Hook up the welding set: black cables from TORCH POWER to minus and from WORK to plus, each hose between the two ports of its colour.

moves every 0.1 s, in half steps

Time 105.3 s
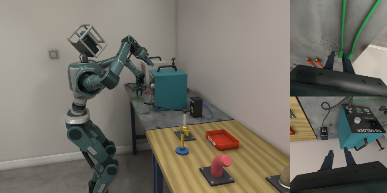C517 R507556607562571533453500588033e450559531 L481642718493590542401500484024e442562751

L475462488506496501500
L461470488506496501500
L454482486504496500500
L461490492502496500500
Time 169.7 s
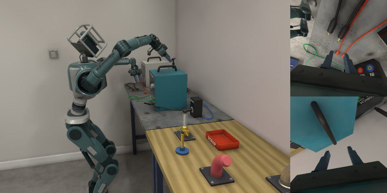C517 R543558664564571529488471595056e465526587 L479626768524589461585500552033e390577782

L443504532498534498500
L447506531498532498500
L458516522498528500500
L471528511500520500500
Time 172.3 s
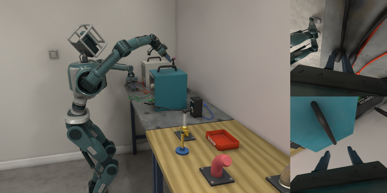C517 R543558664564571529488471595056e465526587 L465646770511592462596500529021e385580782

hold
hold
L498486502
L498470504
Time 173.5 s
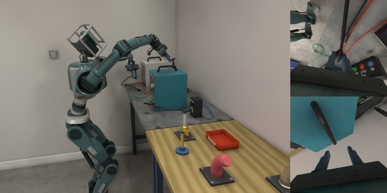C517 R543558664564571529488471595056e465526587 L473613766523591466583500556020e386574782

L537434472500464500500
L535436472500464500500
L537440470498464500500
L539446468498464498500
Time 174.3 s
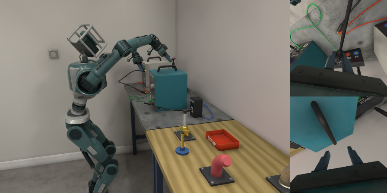C517 R543558664564571529488471595056e465526587 L492595750538591483541500591020e401566779

L563556443500468502500e560494480
L563562443500470502500
L563566443500470500500
L563566443500470500500
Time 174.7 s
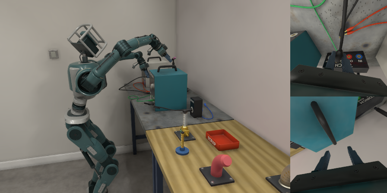C517 R543558664564571529488471595056e465526587 L506609738540591492519500598020e415566774

L561564444500470500500
L561564444500470500500
L561564444502470500500
L559562446502472502500e576512436
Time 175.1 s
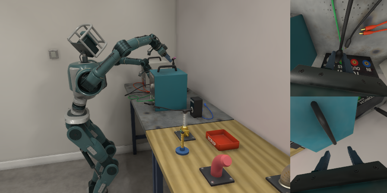C517 R543558664564571529488471595056e465526587 L519623725541591501497500600020e431569763

L558554454500474500500
L555548464500480500500
L549540483500488500500
L544530496500494500500
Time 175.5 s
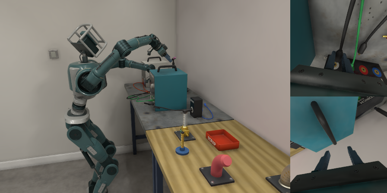C517 R544558664564571529488471595056e465526587 L531634717540592507483500598020e444573751

L532518503
L520510504
L510502503
L502500500500500498500
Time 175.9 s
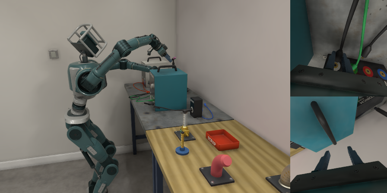C517 R543558664564571529488471595056e465526587 L536637717539592507482500598020e447576747

hold
hold
hold
L510498503500500498500
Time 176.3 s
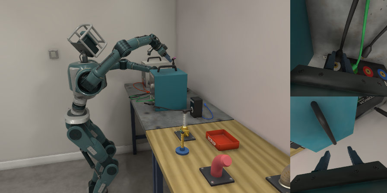C517 R543558664564571529488471595056e465526587 L536637717540591507482500598020e447576747

L520496504502500496500
L526496503
L524498504
L520498504
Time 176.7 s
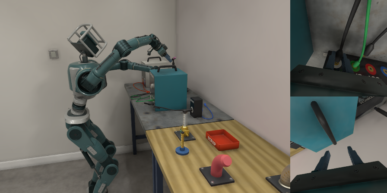C517 R544558664564571529488471595056e465526587 L541636718542591508482500598020e449576744

L517498504500500498500
L516498502
L516500502
L514498503
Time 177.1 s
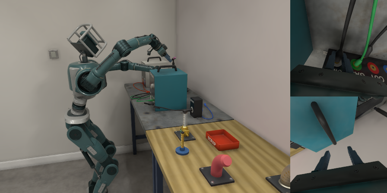C517 R543558664564571529488471595056e465526587 L543636719542591508481500598020e450577741

hold
hold
L519500504501500494500
L531498505
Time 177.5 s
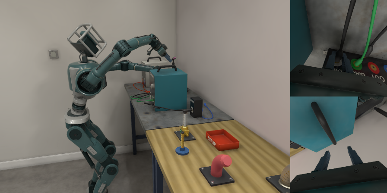C517 R543557664564571529488471595056e465526587 L544637719542591508481500598020e451578740

L535498507501500494500
L537498506501500492500
L539500508
hold
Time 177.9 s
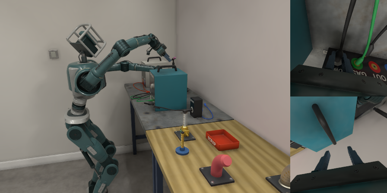C517 R542557664564571529488471595056e465526587 L545636719540591508481499598020e452579736

hold
L537500508
L527500505499500490500
L516500502499500492500e495492513
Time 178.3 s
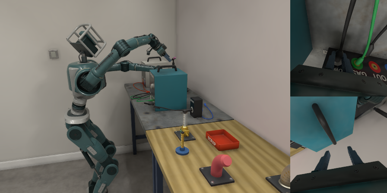C517 R542557664564571529488471595056e465526587 L545636719540591508481499598020e452578737

L508500501e493486513
L502500500499500494500e493494515
L500500500
hold
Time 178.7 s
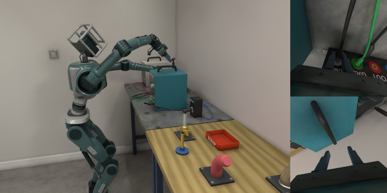C517 R544558664564571529488471595056e465526587 L545637719541591508481500598020e451577739

hold
L500498498500500500513
hold
hold
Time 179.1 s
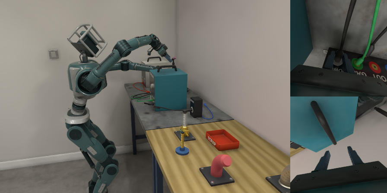C517 R544558664564571529488471595056e465526587 L545636719542591508481500598029e451577739

L500500502
L500500502
L492492499
L481480496
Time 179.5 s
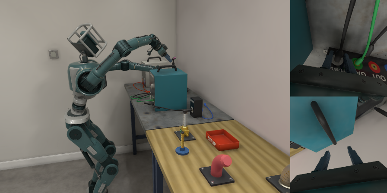C517 R544558664564571529488471595056e465526587 L544636719542591508481500598033e450576740

L469460495
L457448494
L458452504498498498500
L464464520494496499500
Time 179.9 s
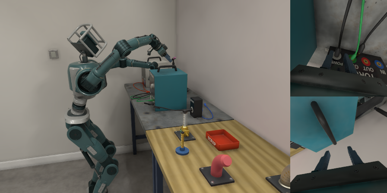C517 R543558664564571529488471595056e465526587 L536626718543590508481501598033e445571748

L474480543490494497500
L480492560485490495500e461500548
L483506574483488496500e455504549
L487510576483488494500
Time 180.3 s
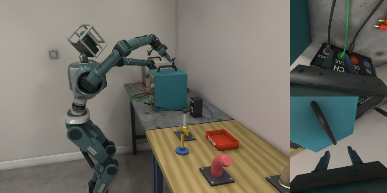C517 R543558664564571529488471595056e465526587 L532623730545589502474511596033e437570758

L495514567485490493500
L501514554489492495500
L508526537494494497500
L510534523496496498500
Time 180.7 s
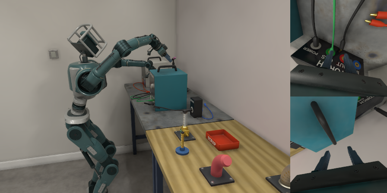C517 R543558664564571529488471595056e465526587 L532627742549587498469520593033e432575764

L509532511
L507522505
L504510502
hold
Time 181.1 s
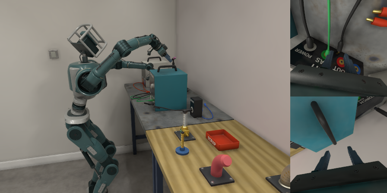C517 R543558664564571529488471595056e465526587 L533632744549587497468521593033e433577763

hold
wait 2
L502508500500502500496
L506518499498502502500
L512532499498504504500
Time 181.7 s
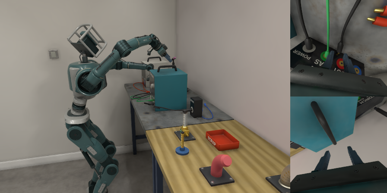C517 R543558664564571529488471595056e465526587 L534635744548588496469521593029e434578762

L514540499498506504500
L514540499
L512536501
L508526499
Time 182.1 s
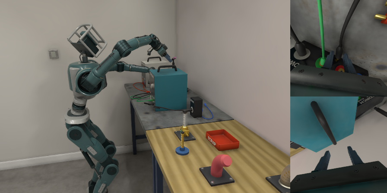C517 R543558664564571529488471595056e465526587 L537643744546589494471521593029e437583759

L504516500
hold
hold
L500500500500500500471
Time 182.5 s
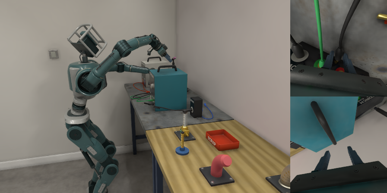C517 R543558664564571529488471595056e465526587 L537645744546589494471521593029e438584758

hold
hold
hold
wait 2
R500510500 L498488498
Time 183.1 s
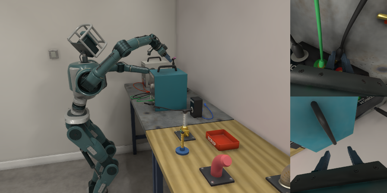C517 R543558664564571529488471595056e465526587 L537645744546589494471521593020e438584758

R500522500 L496474496e495480507
R500536500e501502494 L490448497e491466511
R500544500e503502494 L481428492502500502500
R498544500e506504495 L462424482504502502500
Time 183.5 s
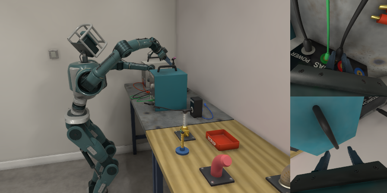C517 R544564664564571529488471595056e465526586 L535635743546589495471520594020e436578760

R500540500e506508495 L441434470506504503500
R500528500e504506498 L422450464509506505500
R500518500e502502498 L411462457511506505500
L407470453513508505500
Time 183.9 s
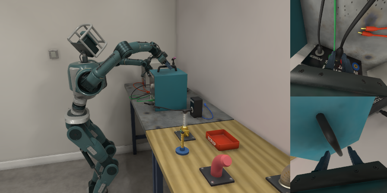C517 R544571664564571529488471595056e466528586 L520622735545590499474514596020e426570768

L409472451513508505500
L410476449513508505500
L414478442513506505500
L425490429509506507500
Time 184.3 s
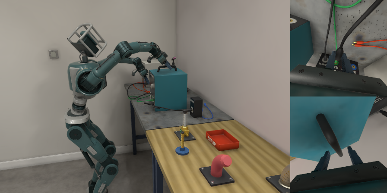C517 R543571664564571529488471595056e466528586 L500616724543590506479504598020e420566771

L437506416507506507500
L456522406505504506500e543486470
L470532402502504504500
R500500500 L478536402500504504500
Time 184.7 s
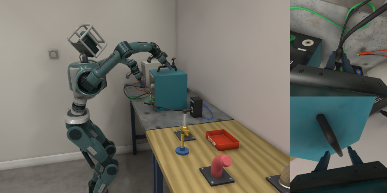C517 R543571664564571529488471595056e466528586 L490620705540591508483499598020e428564765

L480538403
L481536405498502502500
L483534411498502504500e556504438
L490530425e547506445
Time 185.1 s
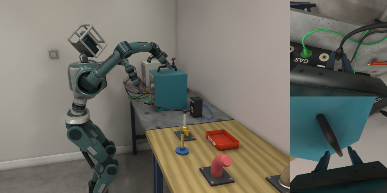C517 R543571664564571529488471595056e466528586 L485628684537593506485500599020e441565752

L500528442500502502500
L515528466
L529526487
L528518497
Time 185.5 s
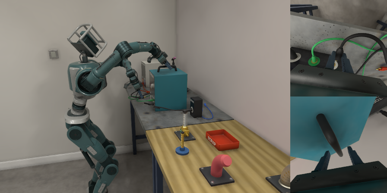C517 R543571664564571529488471595056e466528586 L488634676536593506485500599020e447569745

L520510500
hold
hold
hold
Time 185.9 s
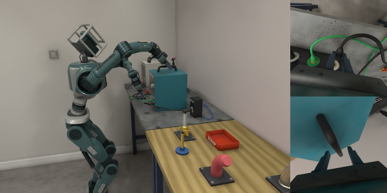C517 R543571664564571529488471595056e466528586 L491635676537593506486500599020e448570744

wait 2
R498500504500500500460 L508494497500502498500
R499502508500500500460 L516490494500504498500
R499502506500500500460 L518492494
R500500502500500500460 L518498498
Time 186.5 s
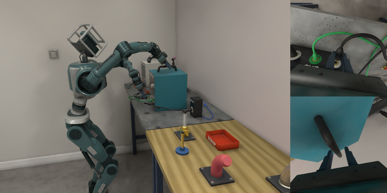C517 R543572665564571529488471595034e467528586 L493634675538593505487500599020e448569743

R500500500500500500467 L516500502
R500500500 L516500502
L516500502
L514500503
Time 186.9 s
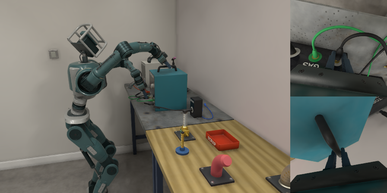C517 R543572665564571529488471595016e467528586 L497634675537593505487500599020e449570742

R498502504 L514500503500500498500
R496504504 L516500502
hold
hold
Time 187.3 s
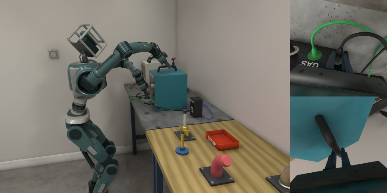C517 R543572665564571529488471595016e467528586 L499634676537593505487500599020e449570742

hold
R494508505 L514498503500500496500
R492512505 L524498504e502494496
R491516507 L530498503499500494500
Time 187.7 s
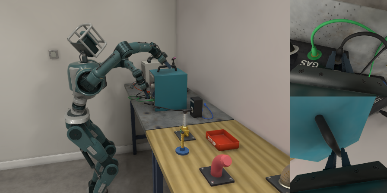C517 R543572665564571530488471595016e467528586 L500634676537593505488500599020e449570741

R489518507 L535498505
L530500503
L528498503
hold
R489518507 L526498503
R493512507 L518498502
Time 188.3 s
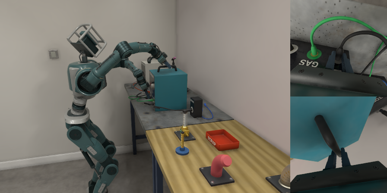C517 R543572665565570529488471595016e467528586 L501634676536593505488499599020e450570741

R494506505 L510498501499500494500
R496502504 L502498500500500496500
R498500502 L498498498
L496496498
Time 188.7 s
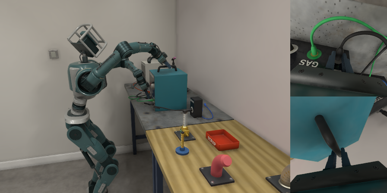C517 R543572665565570529488472595016e466528586 L501634676537593505488499599020e450570741

hold
hold
L496496498500500500513
hold
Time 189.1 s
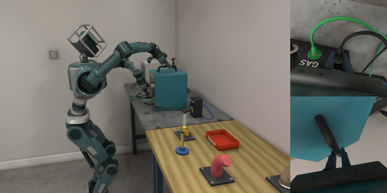C517 R543572665565570529488472595016e467528586 L501634676538593505488500599027e449570741

hold
hold
L496496502
L488486499
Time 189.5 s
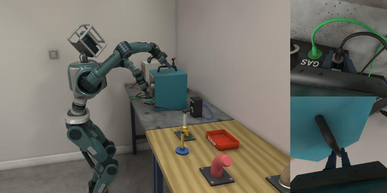C517 R543572665565570529488472595016e467528586 L500633676538592505488500599033e449569742

L476470498
L462454498
L455452509498506500500
L459464528498514500500e466474544
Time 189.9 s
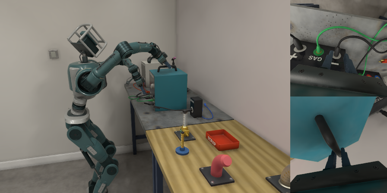C517 R543572665565570529488471595016e467528586 L492624677538592503491500600033e447565745

L469482551500524500491
L477500571500532500500
L484508582498536500500
L486512586498536500500
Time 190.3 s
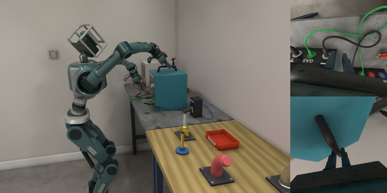C517 R543572665565570529488471595016e467528586 L487623693539592494515500599024e434566761

L493512587500536498500
L499512589500538498500
L507510590498538498500e422514546
L513508591498538498500
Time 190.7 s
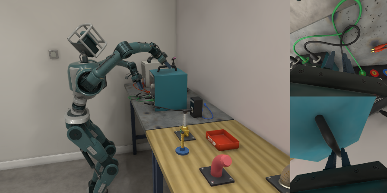C517 R543572665565570529488471595016e467528586 L488626712536592483541501591024e416570774

L519508593500538498500
L521510590500538498500
L521510590500538498500
L519510593500538498500
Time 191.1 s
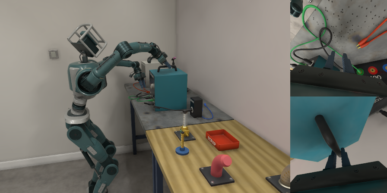C517 R543572665565570530488471595016e467528586 L492628732531591473565501576024e407574778

L519510593500538498500
L519508593500538496500
L519508585500536496500e516504494
L518508577500532498500
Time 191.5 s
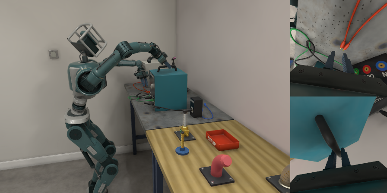C517 R543572665564571530488471595016e467528586 L496630751523591465583501556024e407576778

L515508565502528498500
L510506555502522498500
L508502539502516498500
L507502525500510500500
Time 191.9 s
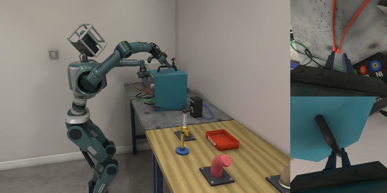C517 R543572665564571529488471595016e467527586 L498631761518590462590500543024e412578776

L503502514
hold
hold
hold
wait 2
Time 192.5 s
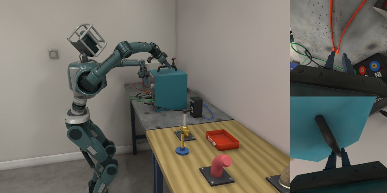C517 R543572665564571529488471595016e467527586 L499632762518591461590501543024e414578775

L502512498
L502526498500496500500
L504544496500494500500
L504554496502492500500
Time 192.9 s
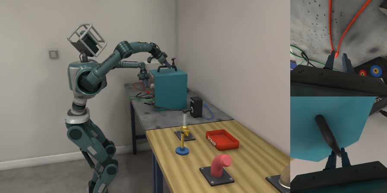C517 R543572665564571529488471595016e467527586 L499638762519591462589500545024e414580775

L504554496
L500542498500498500520e500510498
L496526496500502498500e500502502
L489510495500506498500
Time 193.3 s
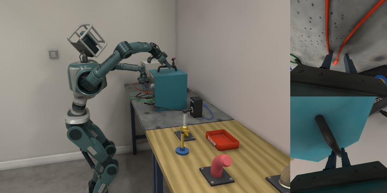C517 R543572665564571529488471595016e467528586 L499646761520591463589499545040e414582775

L489502493500506500500
L489500493500506500500
L494500497500504500500
hold
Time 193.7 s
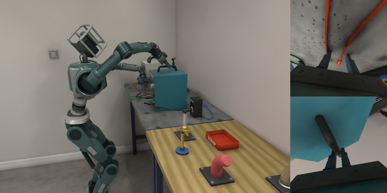C517 R543572665564571529488471595016e467528586 L497646759518591462591500542044e413582776

hold
hold
hold
L506500497502502502482
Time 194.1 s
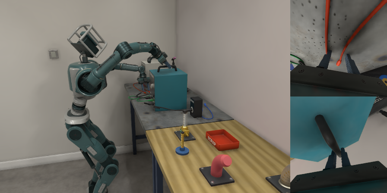C517 R543572665564571529488471595016e467528586 L497646759518591462591500542044e413582775

L512498495504504504500
L521496486508504503500
L526496477510504503500
L523500470506504503500
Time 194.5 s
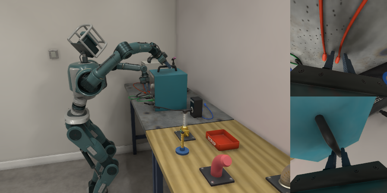C517 R543572665564571529488471595016e467528586 L502645755514593467592500539026e418581773

L517504470
L510504477
L506502483
hold
